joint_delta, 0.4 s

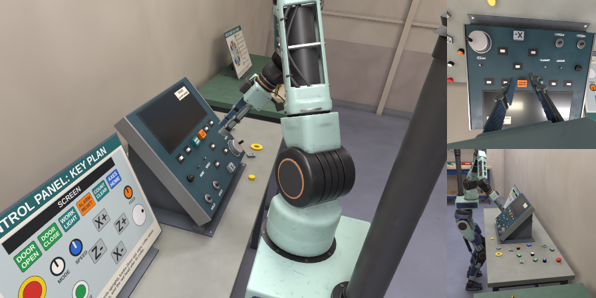R joints 47 26 -33 112 59 58 46, 302 -415 1031, 55 4 -83, -28 95 -14, 36. Torso joints 389. Base. Camera 68 563 1480, 20 -86 -47, -96 -28 9

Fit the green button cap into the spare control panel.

R371435490378316556663500
